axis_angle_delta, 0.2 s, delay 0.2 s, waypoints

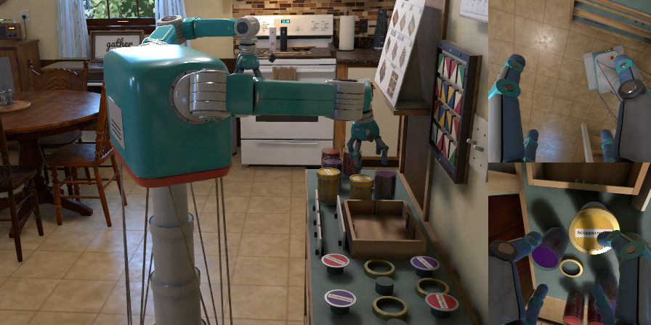R 587 -104 160, 22 1 -98, -38 92 -7, 89, tips 0 -51 123, 51 0 123, 0 51 123, -51 0 123. L 390 342 308, 0 0 -100, 53 -85 0, 126, tips 0 73 123, 73 0 123, 0 -73 123, -73 0 123. Base. Camera -349 -1399 687, 36 87 -32, 92 -39 -2

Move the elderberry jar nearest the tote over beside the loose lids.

right position: 6.3 0.7 -1.2; rotation: -0.26 -0.45 0.85 23.6; gripper: 9.0; thumb: 0.0 0.0 0.0; index: 0.1 0.0 0.0; middle: 0.0 0.1 0.0; ring: -0.1 0.0 0.0
left position: 0.0 0.0 0.0; rotation: 0.08 0.14 -0.99 0.7
base: -0.1 0.0 0.0
